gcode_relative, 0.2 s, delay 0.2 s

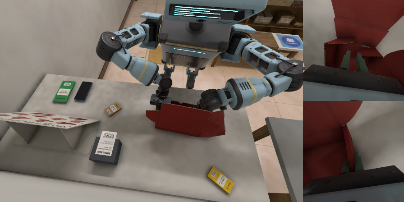R 495 -100 27, 56 0 -83, 1 -100 0, 9. L 483 112 73, -7 0 -100, 100 0 -7, 20. Base. Camera 859 -67 770, -52 -10 -85, -22 98 1

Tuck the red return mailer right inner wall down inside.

T1 G91 G1 X0.0 Y0.0 Z0.0 A0.0 B-0.1 C-0.1 S7.2
T2 G91 G1 X0.0 Y0.0 Z0.0 A0.0 B0.0 C0.0 S19.5
